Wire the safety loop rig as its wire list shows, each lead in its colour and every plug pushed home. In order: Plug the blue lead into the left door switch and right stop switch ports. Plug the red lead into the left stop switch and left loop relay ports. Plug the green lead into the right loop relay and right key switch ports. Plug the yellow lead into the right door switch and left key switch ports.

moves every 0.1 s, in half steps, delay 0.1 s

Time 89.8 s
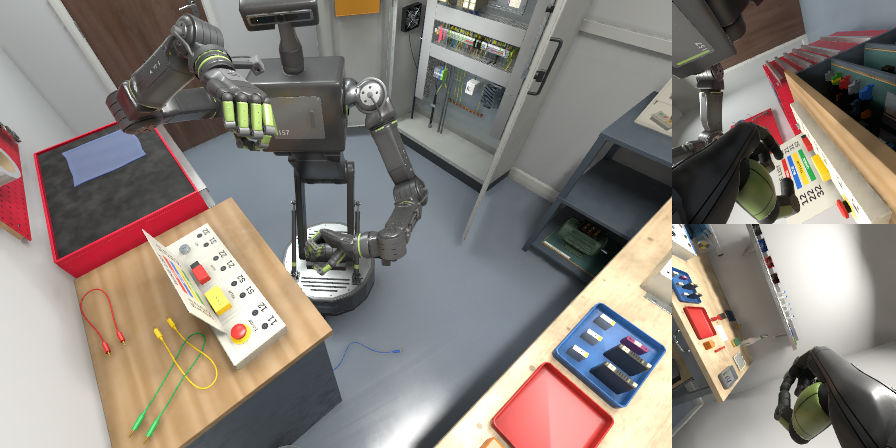C551 R459584349500576436577459451000t517541606i519552608m506544569r490541561l479540555e379595410 L471677354418532452550500413015t517474606i517432608m506456574r490460566l478461560e545685418

R499500504
R495508505
R489520506
R483538509500498498500i500498499
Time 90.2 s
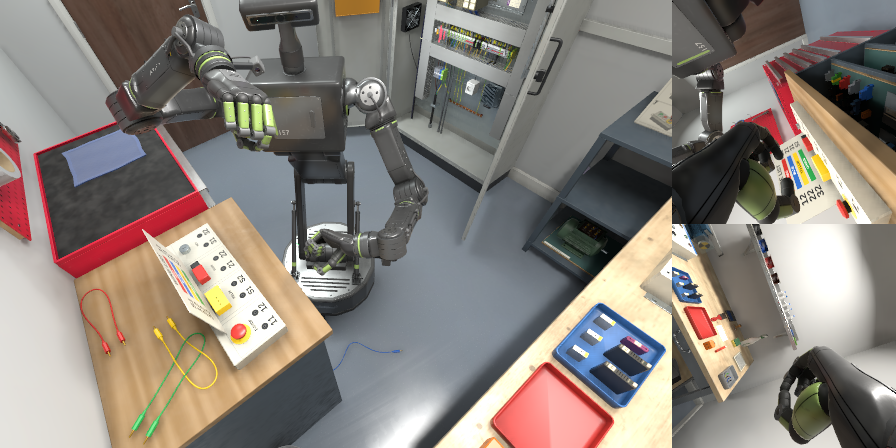C551 R459585349500576436577459451000t517541606i519552608m506544569r490541561l479540555e378596410 L471677354418532452550500413015t517474606i517432608m506456574r490460566l478461560e545685418

R476558514501496496500
R469580518501496496500
R463596519501496496500t500501499
R459606522501494496500e433570522
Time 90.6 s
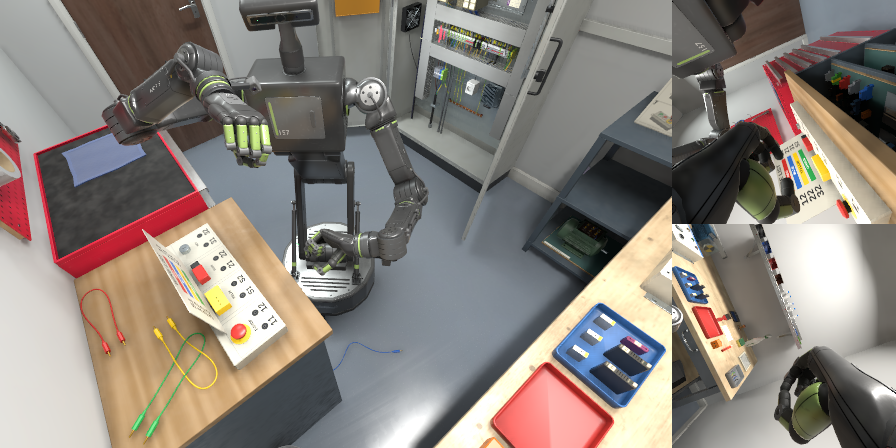C551 R455597352503577436577457453000t517541606i519552608m506544569r490541561l479540555e369605411 L471677354418532452550500413015t517474606i517432608m506456574r490460566l478461560e545685418

R460610524501494496500
R460610524501494496500
R461612521501496496500
R461612521501496494500
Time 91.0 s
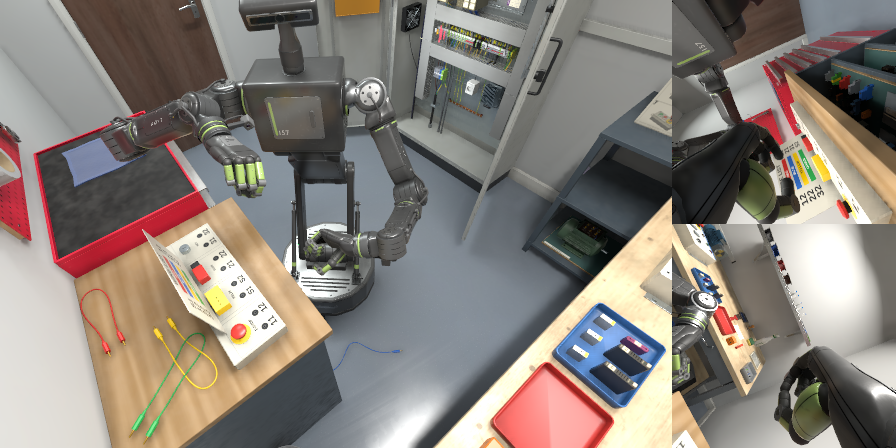C551 R446621356508577436578455456000t517541606i519552608m506544568r490541561l479540555e355621417 L471677354418532452550500413015t517474606i517432608m506456574r490460566l478461560e545685418

R461610521501494494500
R461606521501494496500
R465600521501496496500e464552557
R471586518501496496500e471540552
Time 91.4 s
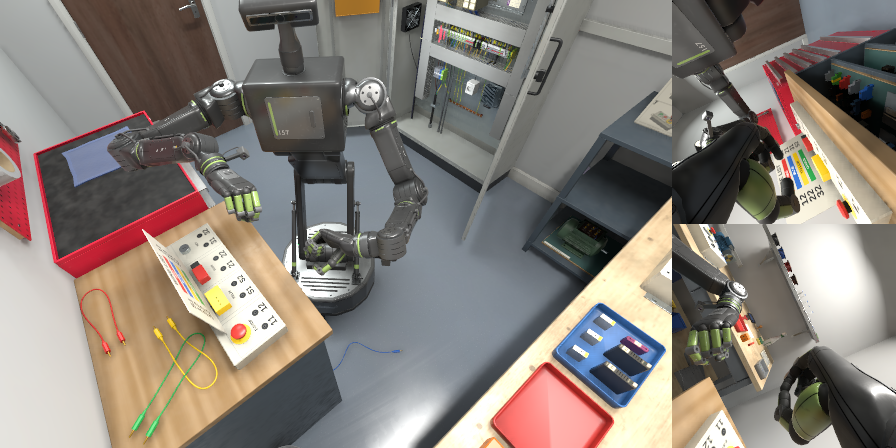C551 R438646360513576437577452458000t517541606i519552608m506544568r490541561l479540555e344637428 L471677354418532453550500413015t517474606i517432608m506456574r490460566l478461560e545685418

R476568514e481528540
R483548509502498500500
R491528506
R497512505
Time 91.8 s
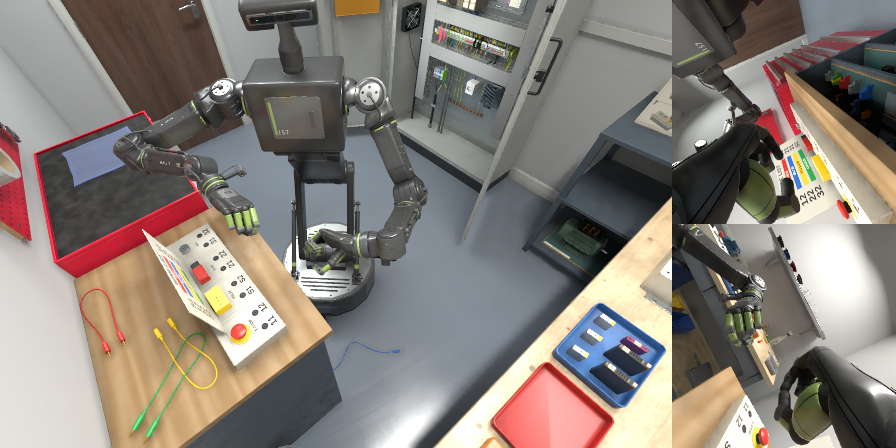C551 R433662363516577438577451460000t517541606i519552608m506544568r490541561l479540555e339644437 L470677354418532452550500413015t517474606i517432608m506456574r490460566l478461560e545685418

R501502504500500500500
hold
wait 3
R504498499
hold
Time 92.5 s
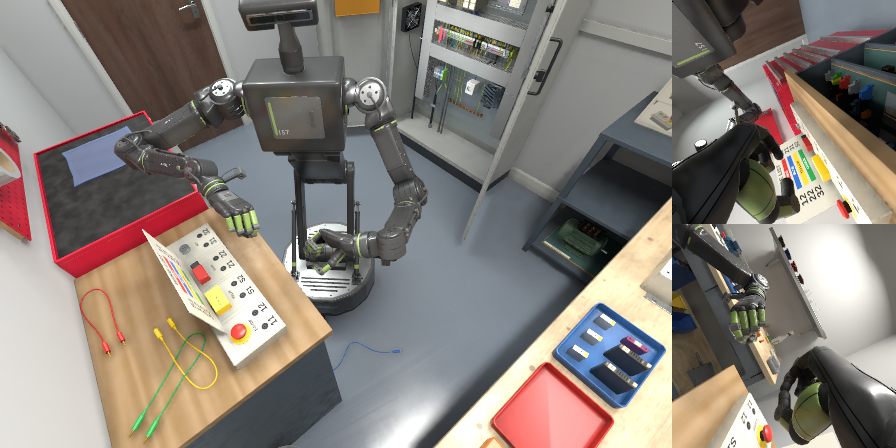C551 R432664364516577438577451460000t517541606i519552608m506544568r490541561l479540555e339645438 L470677354418532452550500413015t517474606i517432608m506456574r490460566l478461560e545685418

hold
hold
hold
B500501505
B500504515
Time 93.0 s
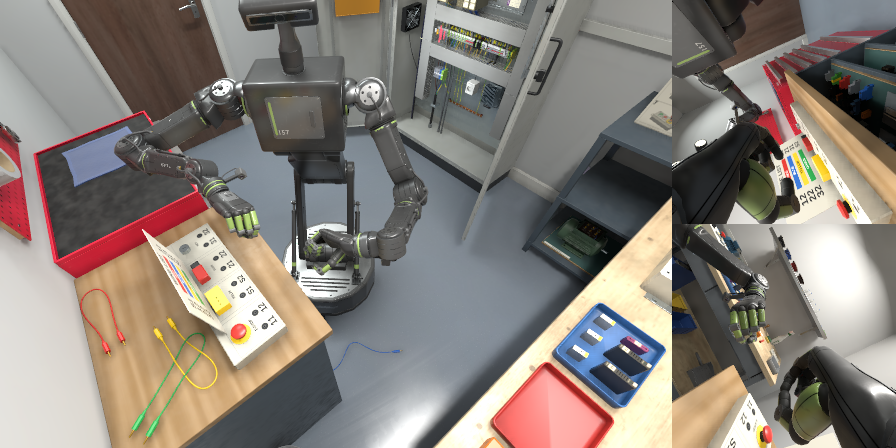C551 R433664363516577438577451460000t517541606i519552608m506544568r490541561l479540555e339645438 L471677354418532452550500414015t517474606i517432608m506456574r490460566l478461560e545685418

B500506527
B500509537
B500511546
B499513554
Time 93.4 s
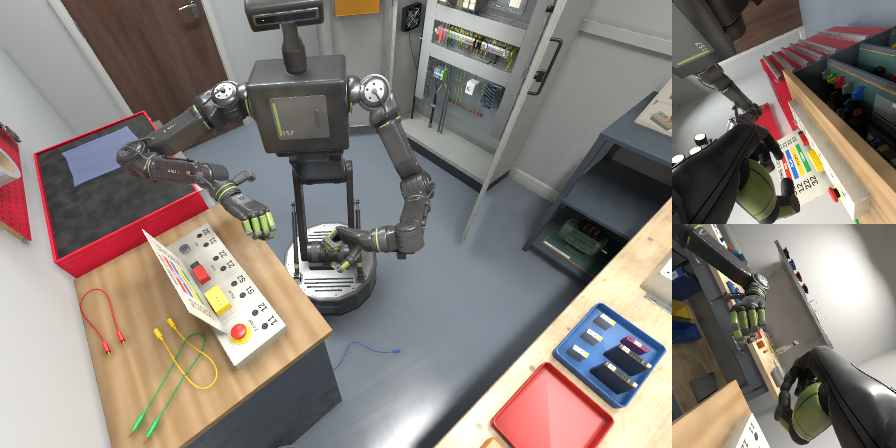C551 R446664361522577440581451467000t517541606i519552608m506544568r490541561l479540555e345645429 L485677355423532445558500418015t517474606i517432608m506456574r490460566l478461560e552685424

B499515562
B499517568
Rt500503499i500498499 B499518573
B499518577
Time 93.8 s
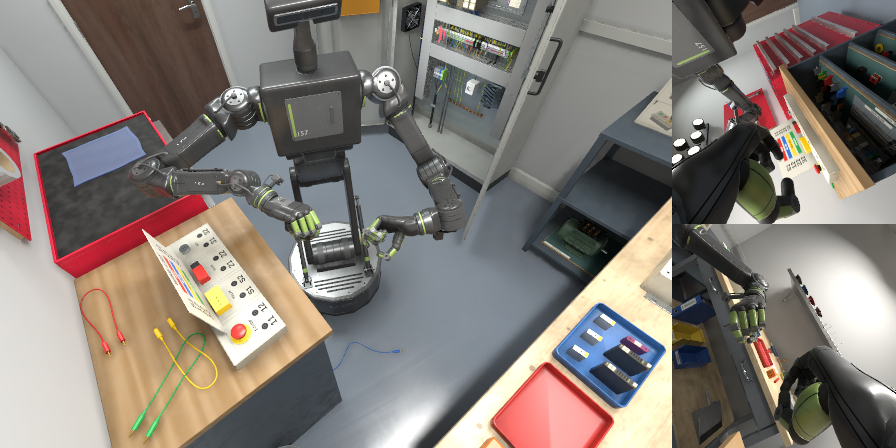C551 R476664360533577445586451483000t517541606i519552608m506544568r490541561l479540555e363645409 L515677362435532432572500431015t517474606i517432608m506456574r490460566l478461560e567685442

B499518579
Rt501502499 B499519580
B499519579
B499518577
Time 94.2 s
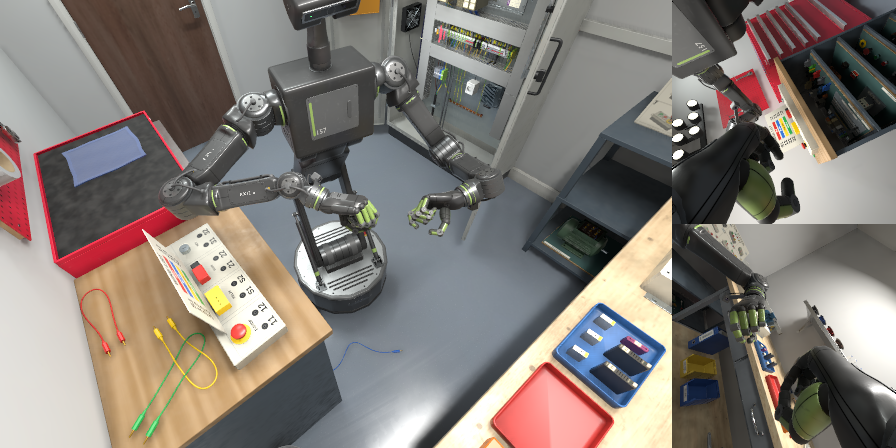C551 R513664367545577455587451504000t517541606i519552608m506544568r490541561l479540555e391645387 L550677378453532418587500450015t517474606i517432608m506456574r490460566l478461560e582685467

B499517572
B499516567
Rt500501499 B499515560
B499513553
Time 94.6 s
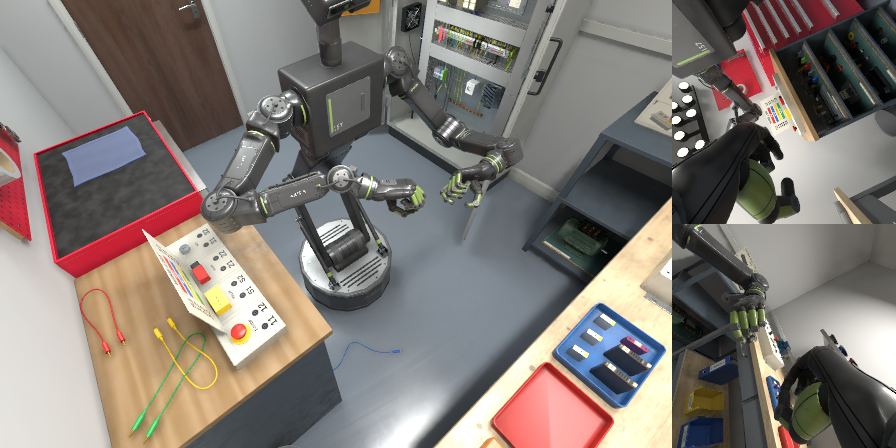C551 R544664381554577465584451522000t518541606i519552608m506544568r490541561l479540555e421645374 L578677400471532410595500470015t517474606i517432608m506456574r490460566l478461560e589685494

Ri501499499 B500510544
B500508534
B500506524
B500503513
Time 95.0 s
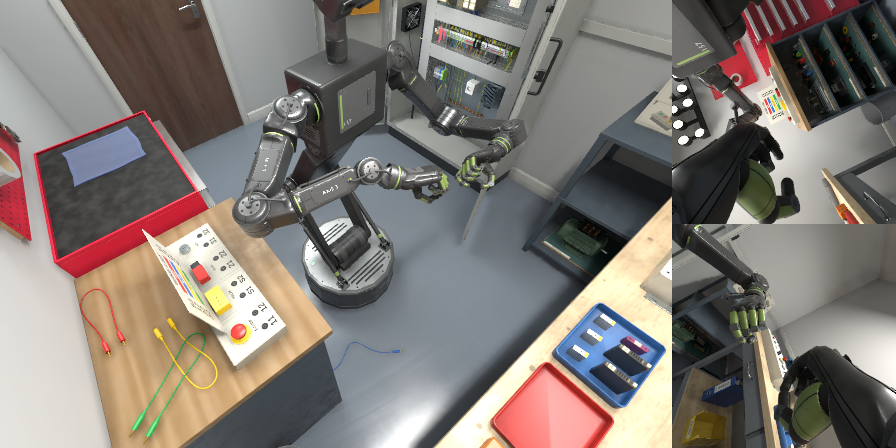C551 R560664391558577472581451533000t518541606i520553608m506544568r490541561l479540555e441645369 L592677415483532407598500482015t517474606i517432608m506456574r490460566l478461560e591685511

Ri500498499
hold
hold
Rt500502499
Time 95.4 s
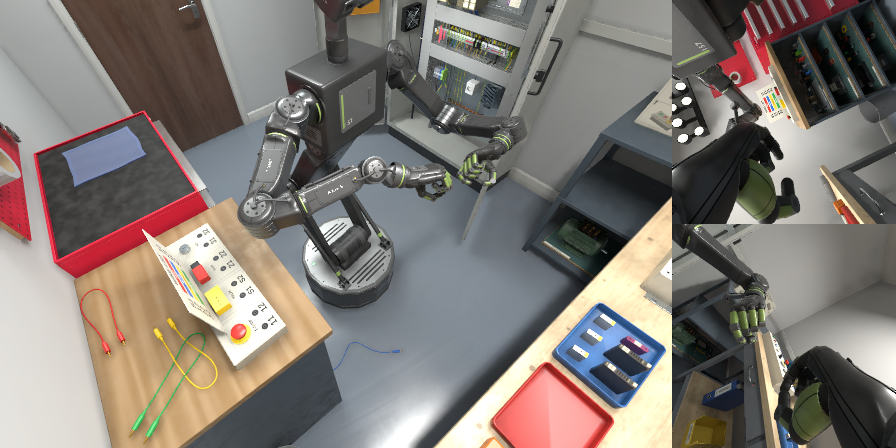C551 R561664392558577473580451534000t518541606i520552607m506544568r490541561l479540555e444645369 L593677416484532407599500483015t517474606i517432608m506456574r490460566l478461560e591685514

hold
hold
B500500502
B502500510
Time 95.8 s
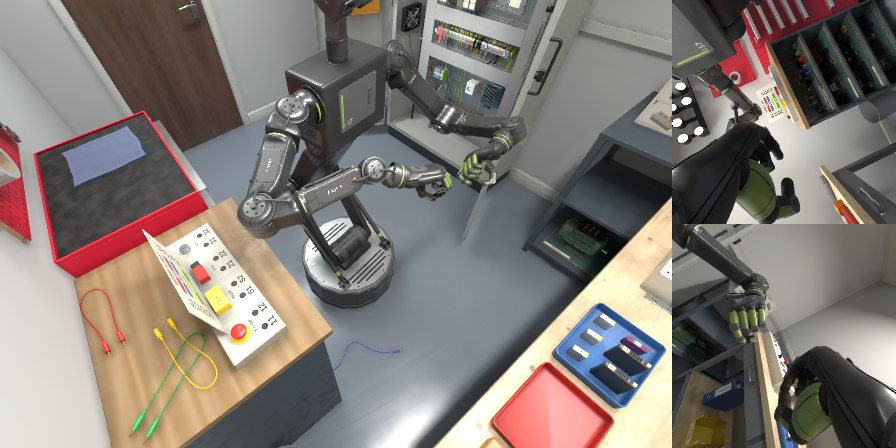C551 R562664392558577473580451534000t517541606i520552607m506544568r490541561l479540555e444645369 L593677416484532407599500483015t517474606i517432608m506456574r490460566l478461560e591685514

B505500522
B508500534
B510500544
B512500554
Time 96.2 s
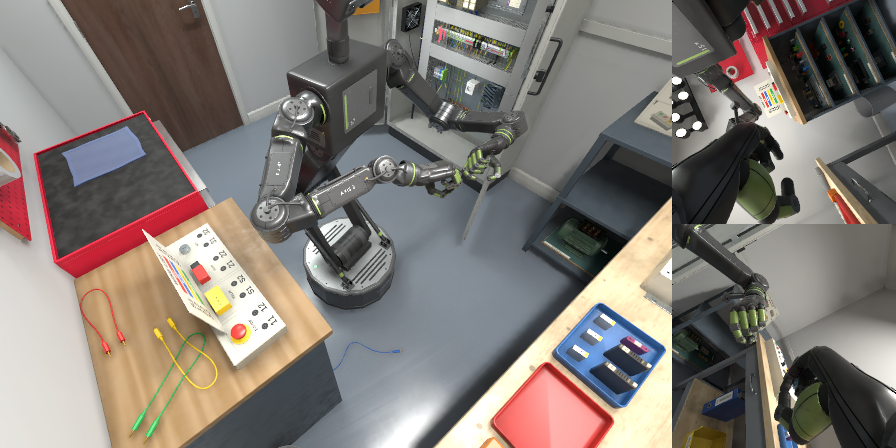C551 R570664396560577477578451540000t517541606i520552607m506544568r490541561l479540555e453645365 L600677422491532406600500491015t517474606i517432608m506456574r490460566l478461560e591685519

B513500562
B515500569
B516500574
B517500577
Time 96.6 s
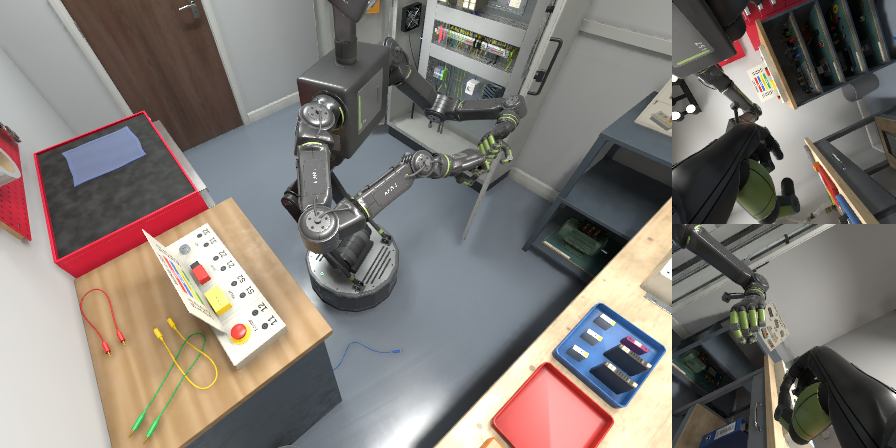C551 R592664410563577489568451554000t517541606i520552607m506544568r490541561l479540555e481645356 L615677441510532406599500510015t517474606i517432608m506456574r490460566l478461560e589685533

B517501578
B517501577
B516500574
B515500569
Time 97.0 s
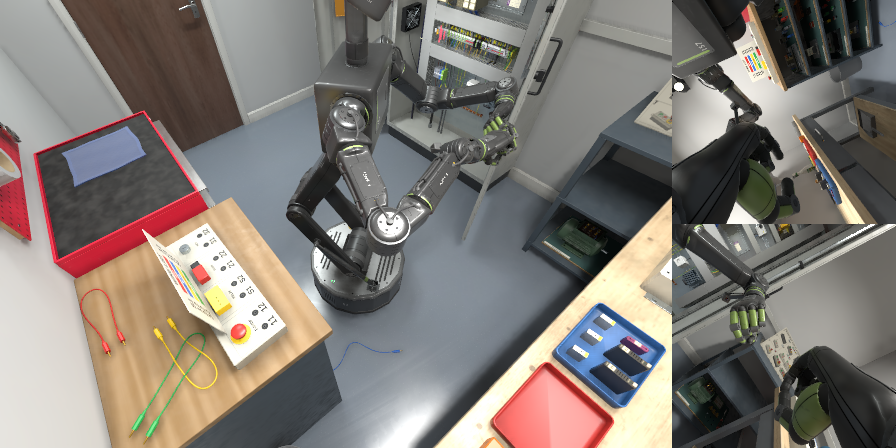C551 R614664431564577504554451568000t517541606i520552607m506544568r490541561l479540555e518645353 L630677467531532411594500533015t517474606i517432608m506456574r490460566l478461560e582685550

B513500563
B512500555
B510500545
B507500535
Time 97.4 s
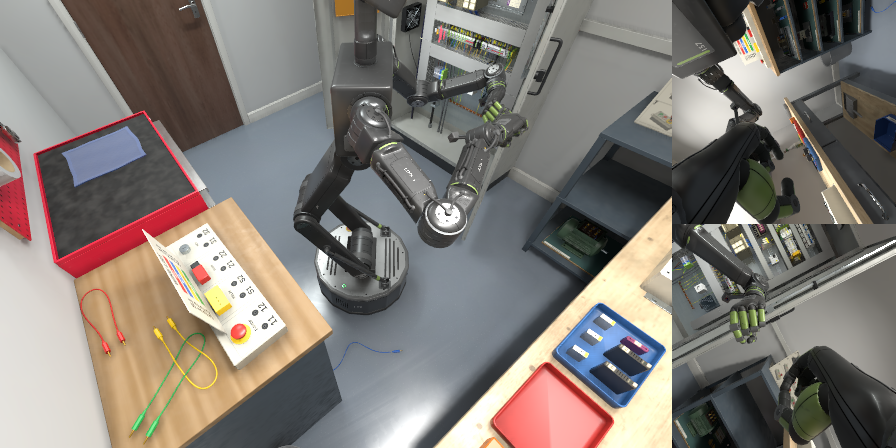C551 R627664451562577516541451577000t517541606i520552607m506544568r490541561l479540555e548645357 L636677489547532418587500550015t517474606i517432608m506456574r490460566l478461560e573685563

B505500523
B503500511
hold
hold
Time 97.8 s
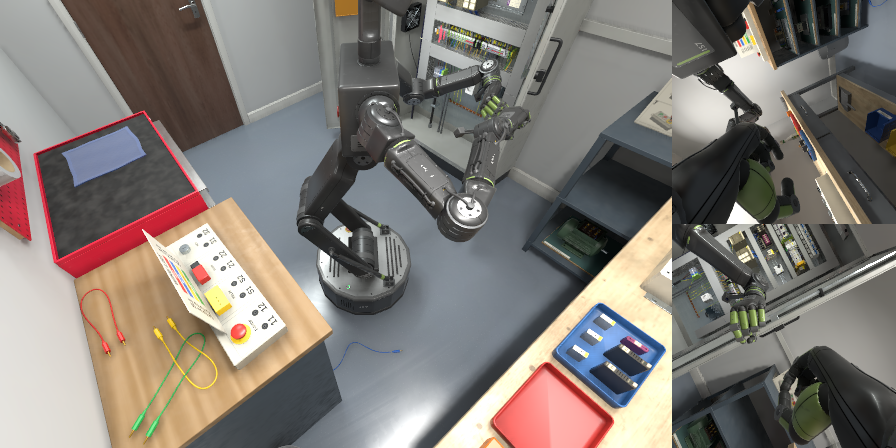C551 R630664458561577520536451580000t517541606i520552607m506544568r490541561l479540555e560645360 L637677496552532421584500555015t517474606i517432608m506456574r490460566l478461560e569685567

hold
hold
hold
R507498503502502500500
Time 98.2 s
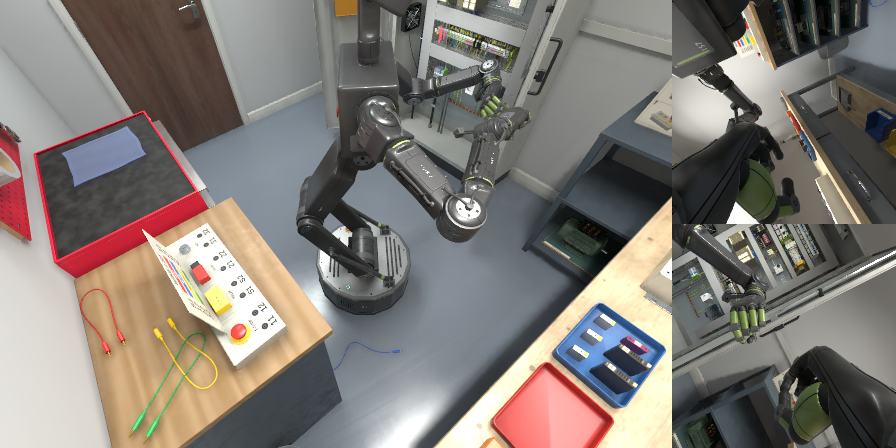C551 R630664457561577520536451579000t517541606i520552607m506544568r490541561l479540555e560645360 L637677496552532421584500554015t517474606i517432608m506456574r490460566l478461560e569685567

R513496504508506501500t500499500i500501500r500500501l500500501
R527496503514510501500t500492502i499509501m500500503r500500502l500500502
R539498501521514502500t500486501i498516500m500500505r500499505l500500503
R553502499527520505500t499486500i497515500m500500505
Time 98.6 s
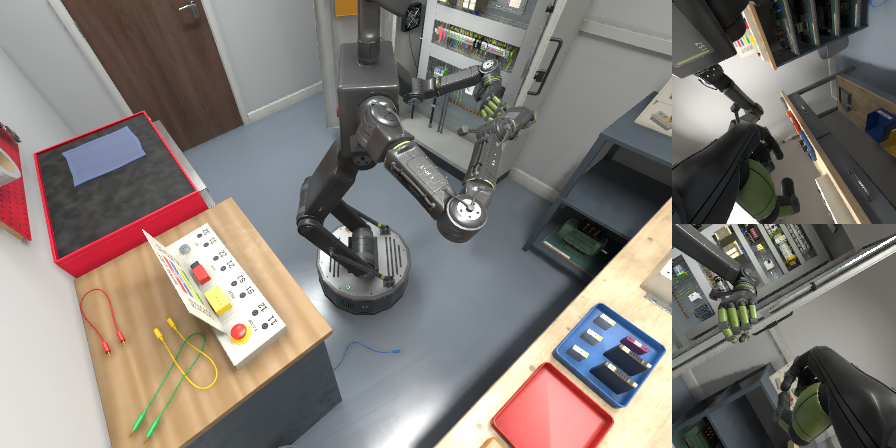C551 R635664458561576522541446573000t517537607i519557608m506543570r490541562l479540556e561647362 L637677496552532421584500554015t517474606i517432608m506456574r490460566l478461560e569685567

R560506495532526506500t499490500r500500502l500500502
R561512487534528508500t500495500i499504500r500500501
R559520477534530510500
R555530468534530510500l500499501
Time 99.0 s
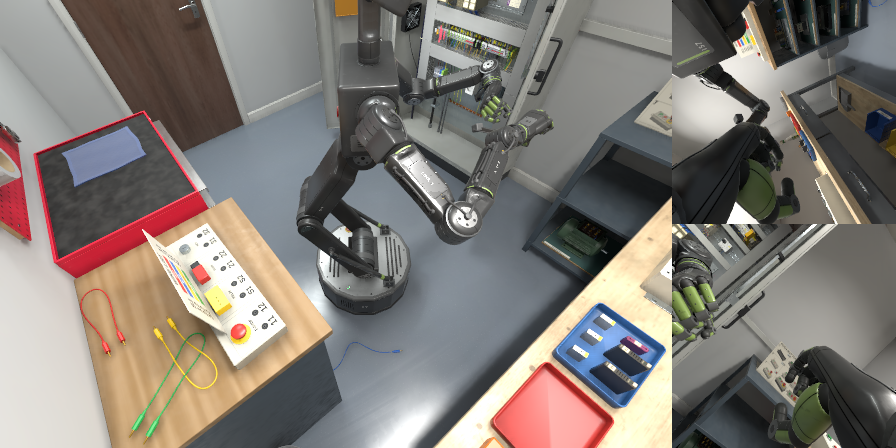C551 R648666456562573528556434550017t517524607i517570608m506544574r490540566l478540559e563659367 L637677496552532421584500554015t517474606i517432608m506456574r490460566l478461560e569685567

R550538461532532510500
R542548452530532511500
R537558447531532513500l501500500e474558527
R530568442529534515500e470556528
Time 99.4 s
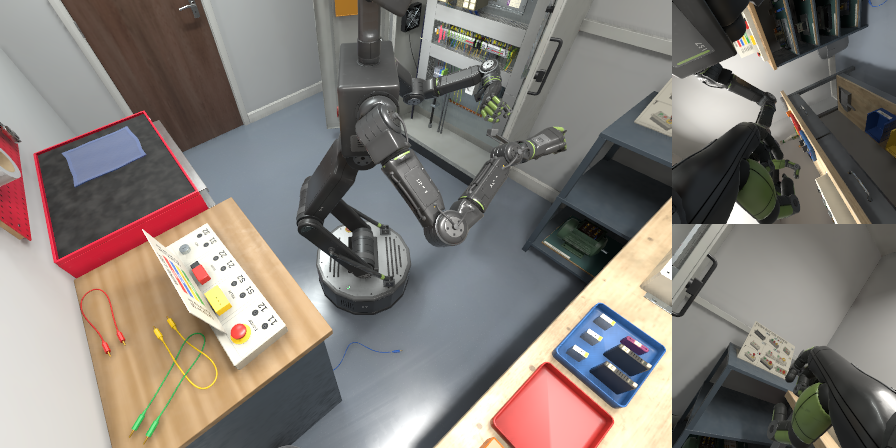C551 R658676447562572531570431518018t517524607i517570608m506544574r490540566l478539559e560672374 L637677496552532421584500554015t517474606i517432608m506456574r490460566l478461560e569685567

R523574437527536515500e467556532
R514584430525536516500
R505594428523536516500
R495600428521536516500
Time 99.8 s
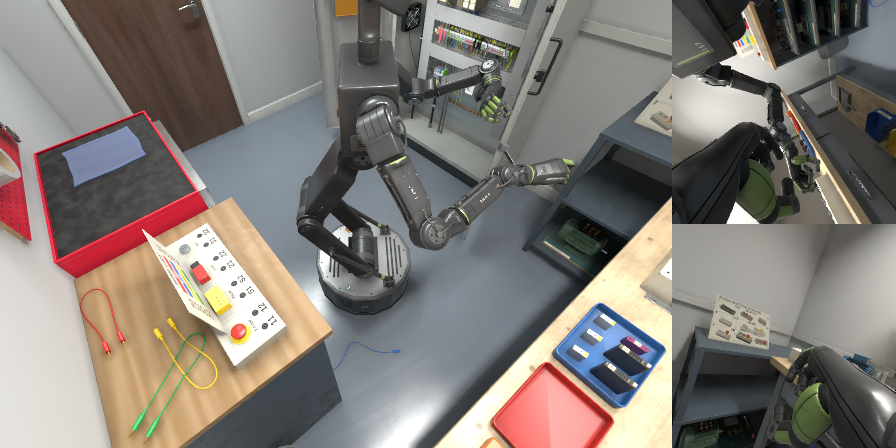C551 R663694432562573530578440485018t517524607i517570608m506544574r490540566l479539559e552684379 L637677496552532421584500554015t517474606i517432608m506456574r490460566l478461560e569685567

R485604428520536519500
R473606430518534519500e454536527
R465604431515532518500e455530522
R458602434513532516500e454528525
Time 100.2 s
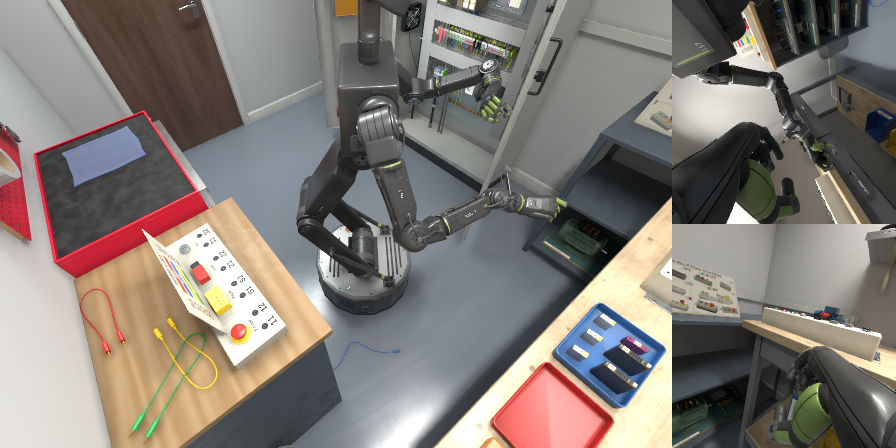C551 R659717416558577525578455457018t517524607i517570608m506544574r490540566l479539559e542694386 L637677496552532421584500554015t517474606i517432608m506456574r490460566l478461560e569685567

R450602438513532516500
R443600441511530518500
R437596444509528519500
R430594448507528517500
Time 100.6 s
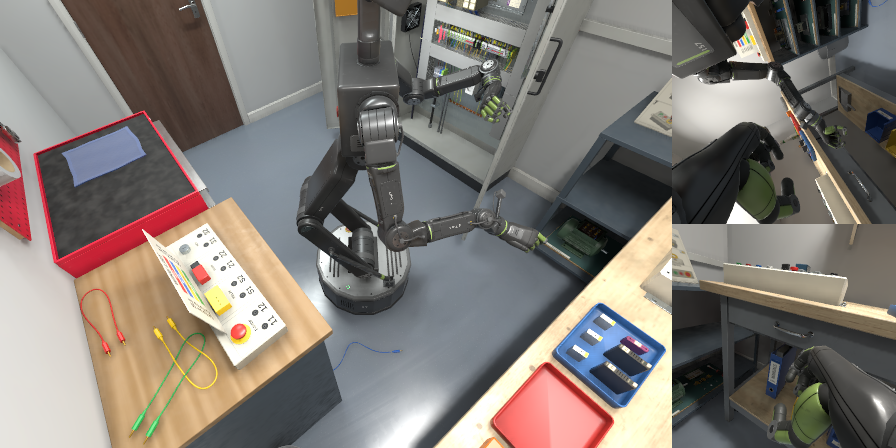C551 R647739403553582520571470436018t517524607i517570608m506544574r490540566l479539559e531699391 L637677496552532421584500554015t517474606i517432608m506456574r490460566l478461560e569685567

R424594451507526517500e455514520
R418590454507526517500e456510514
R415584454505526517500e456508516
R409582458503526518500e455508520
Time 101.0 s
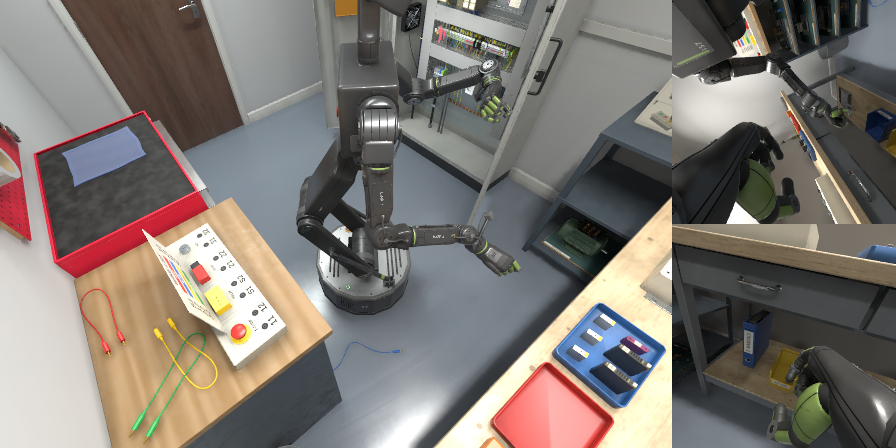C551 R630760392546587515559482421018t517524607i517570608m506544574r490540566l479539559e521703395 L637677496552532421584500554015t517474606i517432608m506456574r490460566l478461560e569685567

R406578462503524516500e457506520
R400574465503524516500
R397572468503522518500
R393568471503522518500
